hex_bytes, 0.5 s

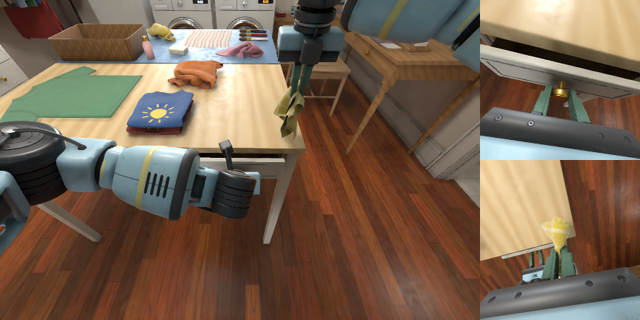R 130 224 410, 1 100 0, 100 -1 -5, 7. L -11 440 330, 0 71 70, 100 0 -1, 32. Base. Camera 1174, 0 75 67, 100 0 0

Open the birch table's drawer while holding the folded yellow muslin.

800800800800800800F0C6BF7FE6B1800800800CD8800800800
